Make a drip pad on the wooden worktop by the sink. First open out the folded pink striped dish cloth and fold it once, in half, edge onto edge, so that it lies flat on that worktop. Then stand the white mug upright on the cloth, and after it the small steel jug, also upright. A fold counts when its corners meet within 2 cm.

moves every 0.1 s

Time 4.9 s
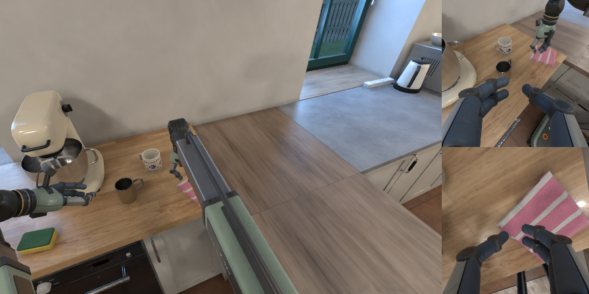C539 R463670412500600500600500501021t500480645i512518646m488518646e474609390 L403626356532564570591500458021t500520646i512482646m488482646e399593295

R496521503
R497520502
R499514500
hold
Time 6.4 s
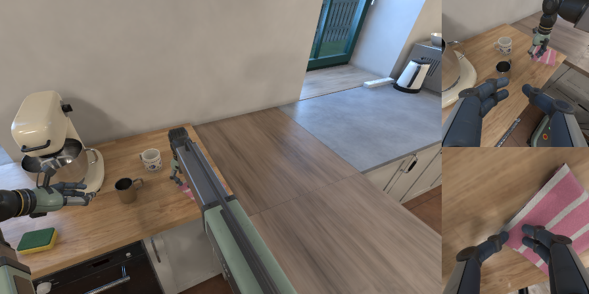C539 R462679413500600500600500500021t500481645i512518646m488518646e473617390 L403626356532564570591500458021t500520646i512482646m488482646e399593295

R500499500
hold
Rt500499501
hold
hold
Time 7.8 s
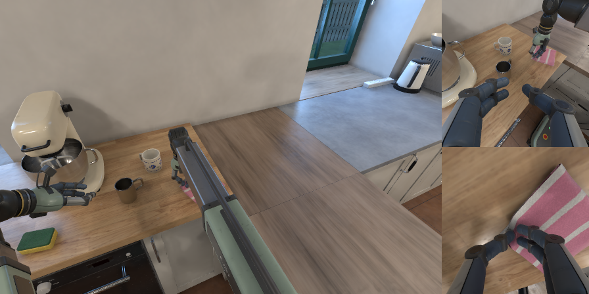C539 R462678413500600500600500500002t500491645i512510647m488509647e473617391 L403626356532564570591500458021t500520646i512482646m488482646e399593295

Rt500505500i500494500m500495500
Rt500505500i500494500m500495500
Rt500501499i500493499m500494499
Rt500501499i500492499m500493499
Rt500506498i500494498m500495498
Rt500511496i500493496m500493497
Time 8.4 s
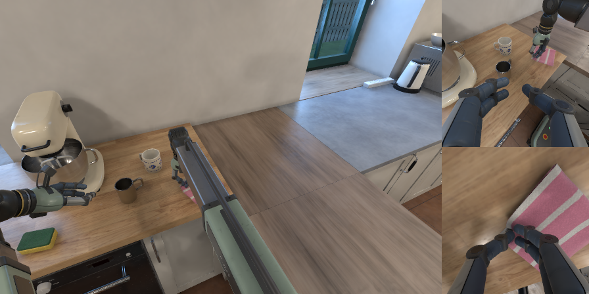C539 R463678413500600500600500500000t500490647i512505648m488506648e473617391 L403626356532564570591500458021t500520646i512482646m488482646e399593295

Rt500516493i500490494m500490494
Rm500489495
hold
hold
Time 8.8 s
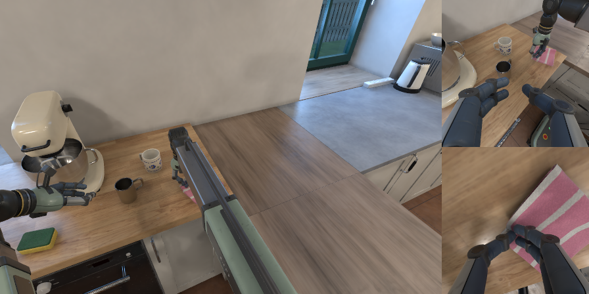C539 R462678413500600500600500500000t500492646i512505647m488507648e473617391 L403626356532564570591500458021t500520646i512482646m488482646e399593295

R503488500
R506475500
R508463501
R508458501501499500500
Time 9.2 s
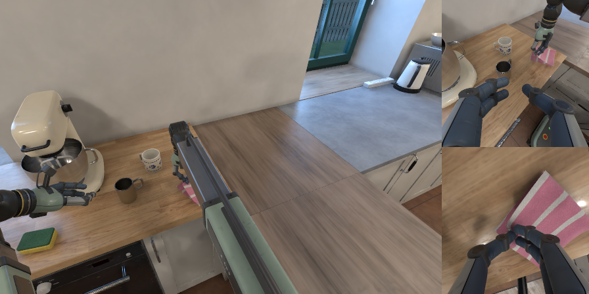C539 R464670413500600500600500500000t500492646i512505647m488507648e474612390 L403626356532564570591500458021t500520646i512482646m488482646e399593295

R504454503501498501500
R500450506501496502500
R494446510502495503500
R491442512502494504500
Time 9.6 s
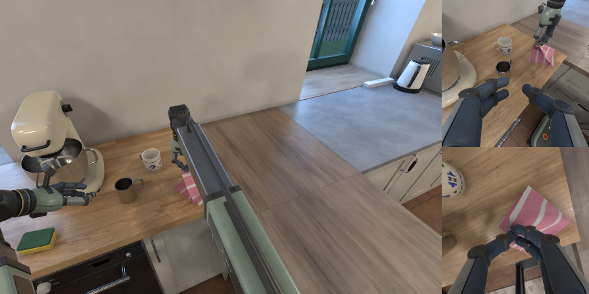C539 R464654415497600502600502504000t500492646i512505647m488507648e475598391 L403626356532564570591500458021t500520646i512482646m488482646e399593295

R489440513503493505500
R489439513503492505500
R490438512505490507500
R492438512507488508500 L502499501
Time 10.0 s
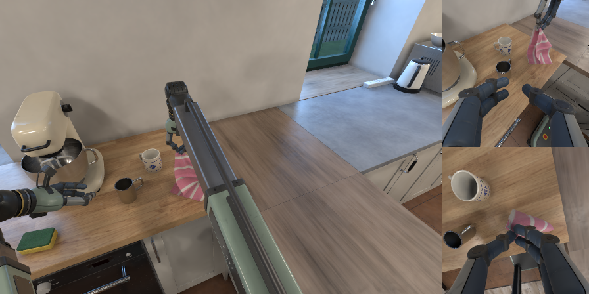C539 R460634420491599505599508514000t500492646i512505647m488507648e475582394 L403626356532564570591500458021t500520646i512482646m488482646e399593295

R494437511510485511500 L509500509503501499500
R496437510512484513500 L519501518505501497500
R498438509514482514500 L528503528508502496500
R498439508514482514500 L534504533509502495500
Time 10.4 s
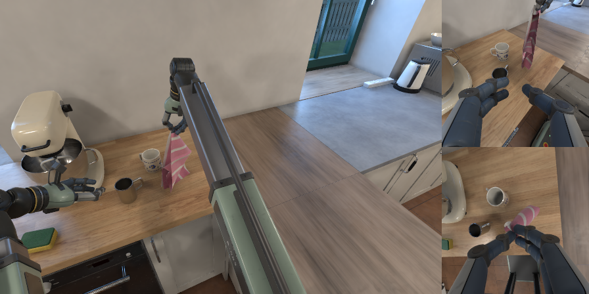C539 R458614423475596515592519534000t500492646i512505647m488506648e481566392 L409627362535559573590500457021t500520646i512482646m488482646e401595298

R498444508515482514500 L536504535510502495500
R499448507515482514500 L536504536510502495500
R499454506516482513500 L536504536511502495500
R500458504517482513500 L537504536511502495500
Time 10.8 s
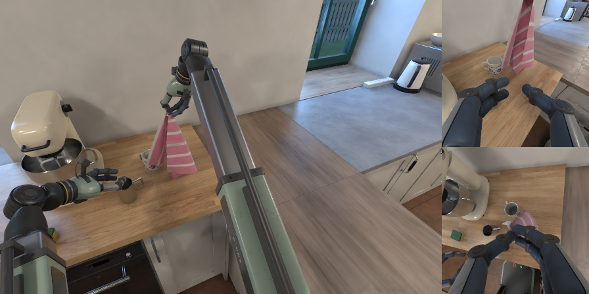C539 R457596426457587524579524556000t500492646i512505647m488506648e489555390 L421628374540549578589500455021t500520646i512482646m488482646e408601304

R500462503518482513500 L536504536511502495500
R500466503519482513500 L535503534510502495500
R501473502520483511500 L531503530509502496500
R501482501520483509500 L525502524507501496500
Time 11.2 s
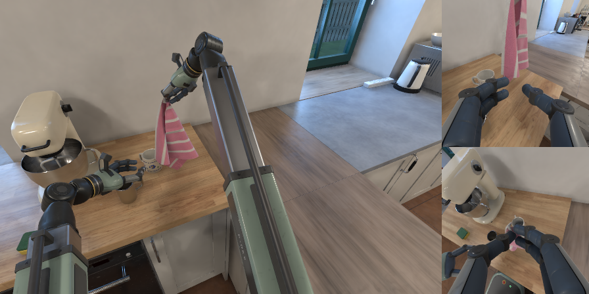C539 R457586427440574531563519575000t500492646i512505647m488506648e498552387 L432629386544538582588500453021t500520646i512482646m488482646e415607312

R501490500521484508500 L516502515
R501494500521485507500
R501496500518488506500 L502500502501500500500
R501497499515490505500
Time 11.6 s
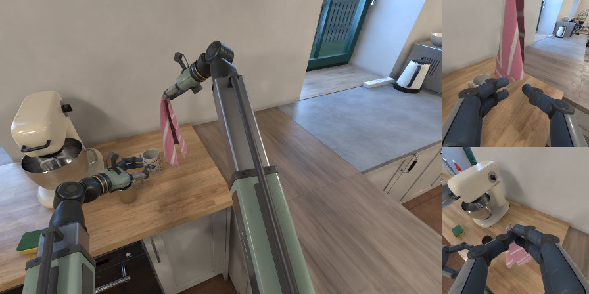C539 R457583427430561536549505587000t500492646i512505647m488506648e504556383 L435629388544535583588500453021t500520646i512482646m488482646e417609315

R500498499509494504500 L500499500
R500499500505497502500
hold
hold
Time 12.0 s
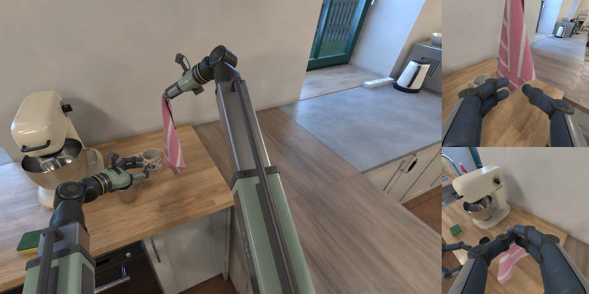C539 R457583427427557537545500589000t500493646i512505647m488506648e506559383 L435629388544534583588500453021t500520646i512482646m488482646e417610315

hold
hold
R500499499
hold
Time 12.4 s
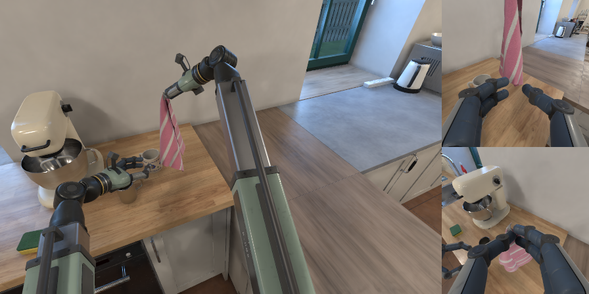C539 R457583427427557537545500589000t500493646i512505647m488506648e506559383 L435629388544534583588500453021t500520646i512482646m488482646e417609315

R499499498
hold
hold
R500499500
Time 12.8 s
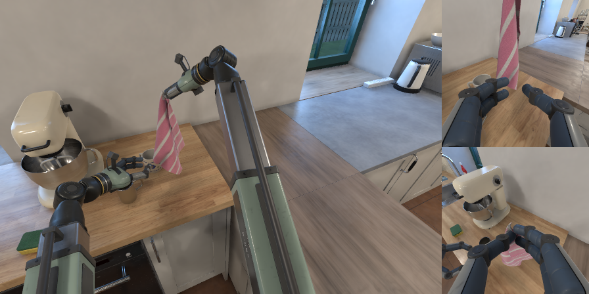C539 R457583427427557537545500589000t500493646i512505647m488506648e506559382 L435629388544534583588500453021t500520646i512482646m488482646e417609315

hold
hold
hold
hold
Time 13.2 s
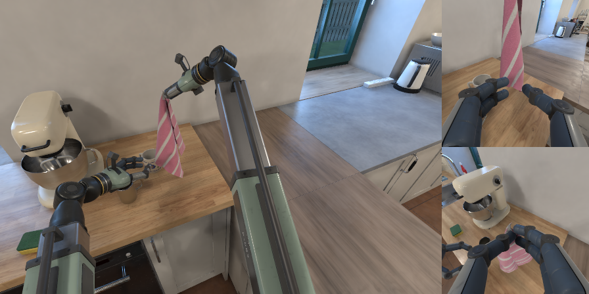C539 R457583427427557537545500589000t500493646i512505647m488506648e506559382 L435629388544534583588500453021t500520646i512482646m488482646e417609315

hold
hold
hold
hold
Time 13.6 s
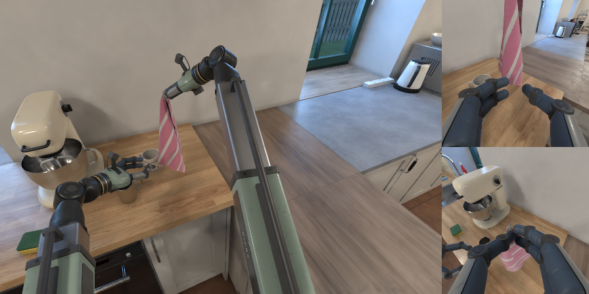C539 R457583427427557537545500589000t500493646i512505647m488506648e506559382 L435629388544534583588500453021t500520646i512482646m488482646e417609315

hold
hold
hold
hold
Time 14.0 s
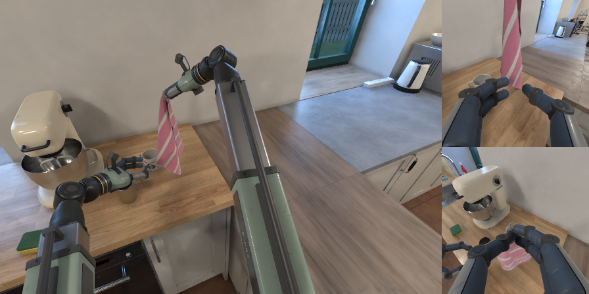C539 R457583427427557537545500589000t500493646i512505647m488506648e506559382 L435629388544534583588500453021t500520646i512482646m488482646e417609315

hold
hold
hold
hold
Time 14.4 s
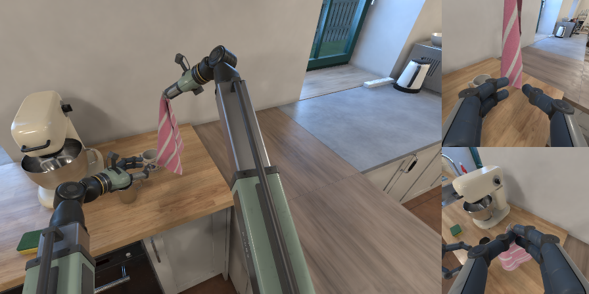C539 R457583427427557537545500589000t500493646i512505647m488506648e506559382 L435629388544534583588500453021t500520646i512482646m488482646e417609315

hold
hold
hold
hold
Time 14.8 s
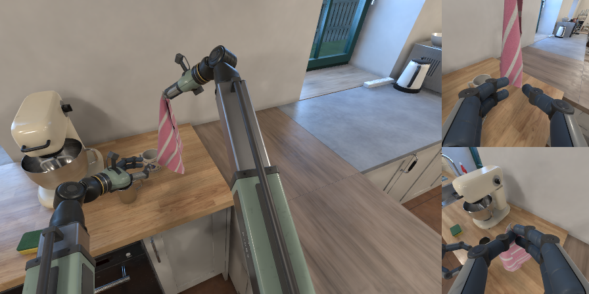C539 R457583427427557537545500589000t500493646i512505647m488506648e506559382 L435629388544534583588500453021t500520646i512482646m488482646e417609315

hold
hold
hold
hold
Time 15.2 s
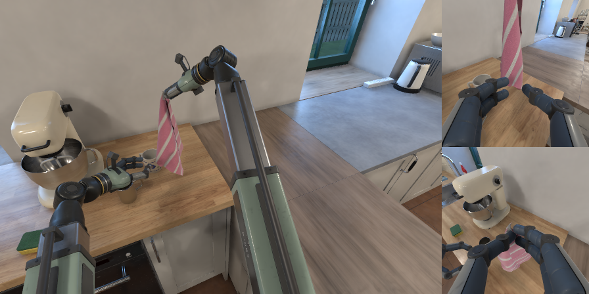C539 R457583427427557537545500589000t500493646i512505647m488506648e506559382 L435629388544534583588500453021t500520646i512482646m488482646e417609315

hold
hold
hold
hold
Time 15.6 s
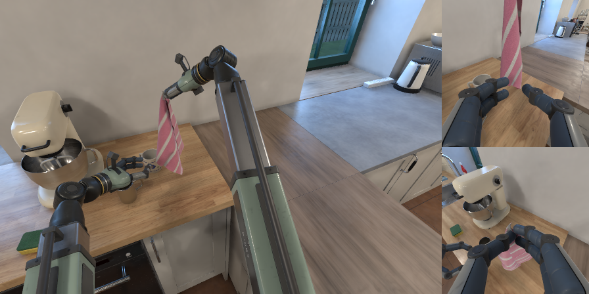C539 R457583427427557537545500589000t500493646i512505647m488506648e506559382 L435629388544534583588500453021t500520646i512482646m488482646e417609315

hold
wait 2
L513504505498493500500t500503500i500497500m500497500
L527509509497485501500
L541514514495477501500t500502500
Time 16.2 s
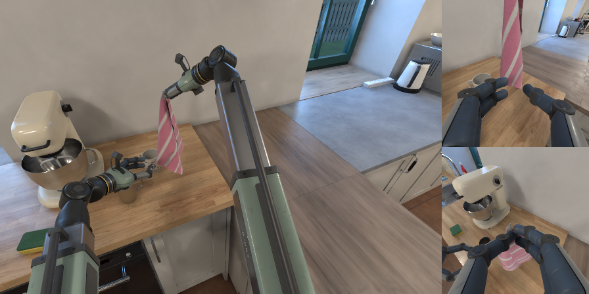C539 R457583427427557537545500589000t500493646i512505647m488506648e506559382 L438631390539536585591499458025t500522646i512480646m488480646e423610315

L546516515495473502500
L545514516496472501500
L541512516497474501500
L537510518499476501500
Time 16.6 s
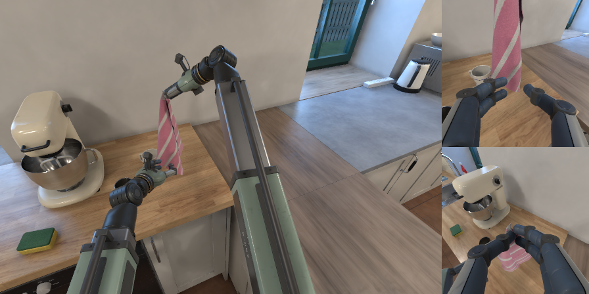C539 R455584425427557537545500589000t500493646i512505647m488506648e504560380 L450637393512542590599500487026t500522646i512479646m488479646e444613313

L533511521500477501500
L530512525501477500500
L528513529502476500500
L527514533503474500500
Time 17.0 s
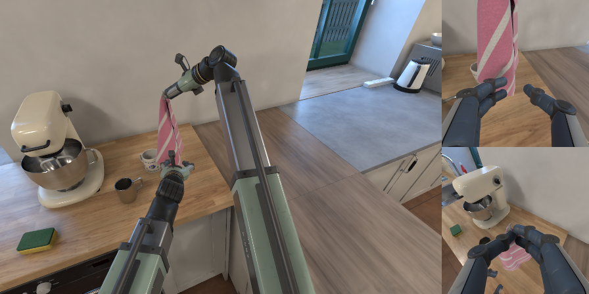C539 R455584425427557537545500589000t500493646i512505647m488506648e504560380 L460642400488542590599500513027t500522646i512479646m488479646e464616321

L523513534504473501500
L513510533504477501500
L500507531503482501500
L489506528502487500500
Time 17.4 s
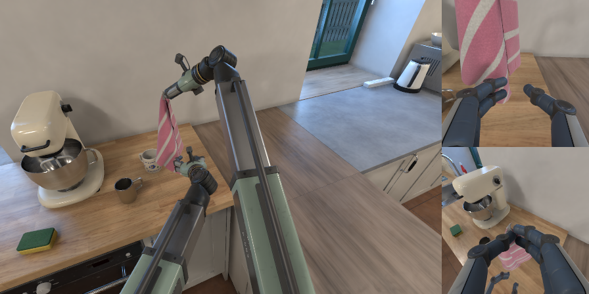C539 R455584425427557537545500589000t500493646i512505647m488506648e504560380 L465646411464539585592500539027t500522646i512479646m488479646e480621335

L484505525501491500500
L482503522501495500500
L483502520
L486501519
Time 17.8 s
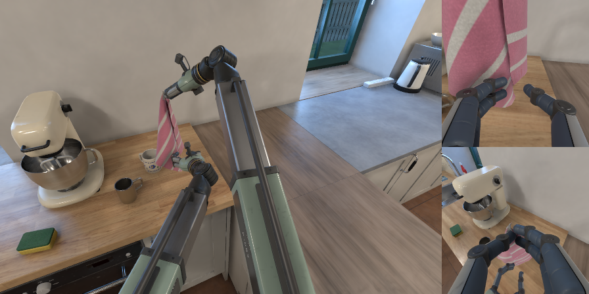C539 R455584424427557537545500589000t500493646i512505647m488506648e504560380 L460648419458538582589500546027t500522646i512479646m488479646e480623345

L490501519
L493500520
L496500518
L497499512
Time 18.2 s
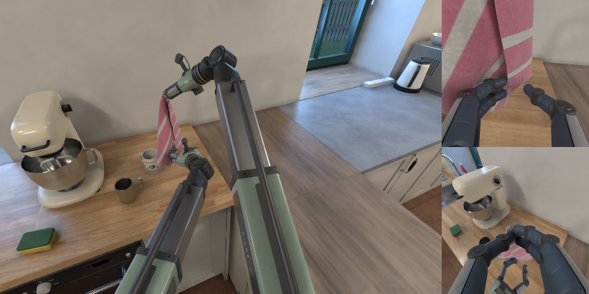C539 R455584425427557537545500589000t500493646i512505647m488506648e504560380 L457648426457538582589500546027t500522646i512479646m488479646e478623351

hold
hold
hold
hold
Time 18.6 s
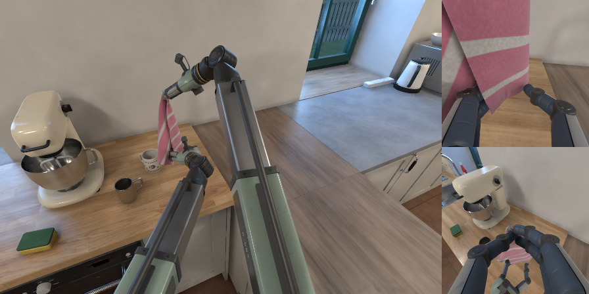C539 R455584424427557537545500589000t500493646i512505647m488506648e504560380 L457648427458538582589500546027t500522646i512479646m488479646e477623353

hold
hold
L499499499
hold
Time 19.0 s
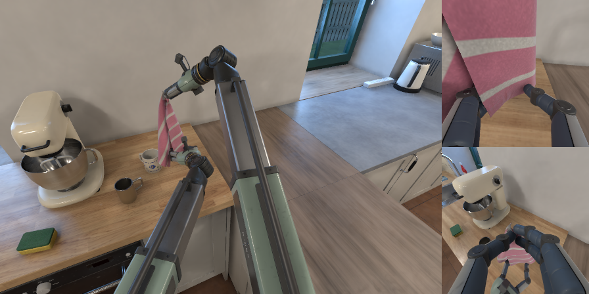C539 R455584424427557537545500589000t500493646i512505647m488506648e504560380 L457648427458538582589500546027t500522646i512479646m488479646e477623352

hold
hold
hold
hold
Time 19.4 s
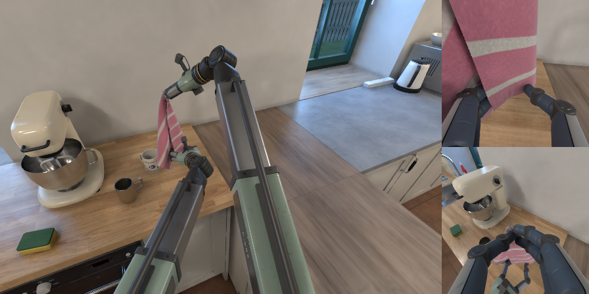C539 R455584424427557537545500589000t500493646i512505647m488506648e504560380 L457648427458538582589500546027t500522646i512479646m488479646e477623352

hold
hold
hold
hold
